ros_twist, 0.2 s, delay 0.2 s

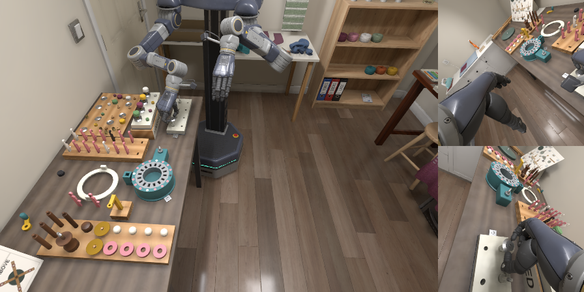R 594 -23 908, 0 0 -100, 97 -24 0, 19, tips 18 20 107, 18 64 108, 6 44 67, -10 41 59, -22 41 54. L 559 205 1097, 0 0 -100, -100 0 0, 96, tips 15 12 123, 21 -106 124, 4 -106 125, -13 -107 122, -28 -104 102. Base. Camera 1361 421 1629, -67 -18 -72, -27 96 1

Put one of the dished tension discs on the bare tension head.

right_twist: {linear: {x: 0.001, y: 0.000, z: -0.046}, angular: {x: 0.00, y: 0.00, z: 0.00}}
right_gripper: {position: 0.016}
right_thumb: {thumb_x: 0.000, thumb_y: 0.000, thumb_z: 0.000}
right_index: {index_x: 0.000, index_y: 0.000, index_z: 0.000}
right_middle: {middle_x: 0.000, middle_y: 0.000, middle_z: 0.000}
right_ring: {ring_x: 0.000, ring_y: 0.000, ring_z: 0.000}
right_little: {little_x: 0.000, little_y: 0.000, little_z: 0.000}
left_twist: {linear: {x: 0.000, y: 0.000, z: 0.000}, angular: {x: 0.00, y: 0.00, z: 0.00}}
left_gripper: {position: 0.096}
left_thumb: {thumb_x: 0.000, thumb_y: 0.000, thumb_z: 0.000}
left_index: {index_x: 0.000, index_y: 0.000, index_z: 0.000}
left_middle: {middle_x: 0.000, middle_y: 0.000, middle_z: 0.000}
left_ring: {ring_x: 0.000, ring_y: 0.000, ring_z: 0.000}
left_little: {little_x: 0.000, little_y: 0.000, little_z: 0.000}
cmd_vel: {linear: {x: 0.000, y: 0.000}, angular: {z: 0.00}}
